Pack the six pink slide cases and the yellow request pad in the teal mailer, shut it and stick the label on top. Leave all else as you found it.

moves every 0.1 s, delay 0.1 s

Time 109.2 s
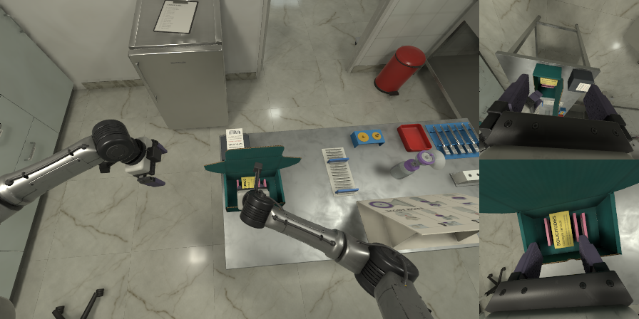C566 R512683299497585553600500506064e586643237 L443654309526597501494500600094e366608260 E512566

hold
hold
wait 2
R510494504499495499470 L514503505500500500460
R521487508498489498500 L529507510500500500460
R532482513498485497500 L544510515500500500460
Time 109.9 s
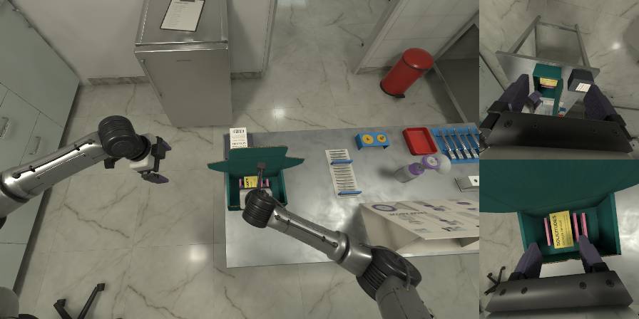C566 R514683300497585553600500507064e588642236 L446654311526597501495500600094e368609263 E513566

R534481514498482498500 L547512516500500500500
R533480514497481498500 L549512516500500500460
R532480513497482497500 L547511516501500500460
R530482513497482497500e529468507 L538509514501500500466
R528484512497482497500e525468506 L526507509
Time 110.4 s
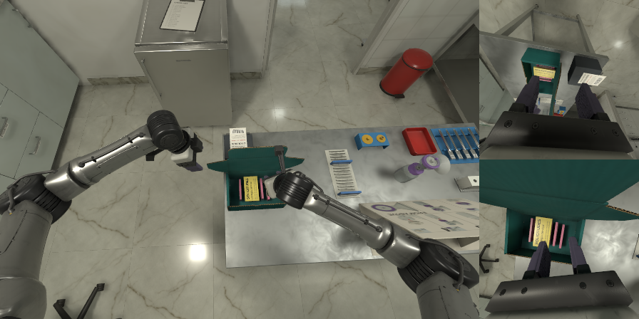C566 R532672307485588546592496538034e606627239 L471660319526597501496500600059e390623276 E513566

R525486512497481497500 L514503505
R523487512497481498500
R521489511497482498500
R519490511498482497500
R516491510498481497500
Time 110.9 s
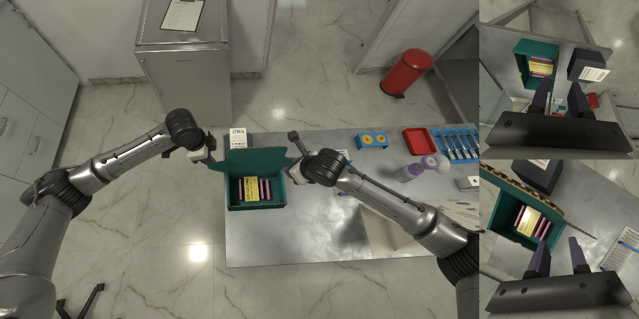C566 R546665313476591534574494567034e617613242 L478662321526597501495500600034e397625279 E513566

R514492510497481497500
R512494510497482497500
R510496510497482497500
R508498509497481497500
R506498508498481497500
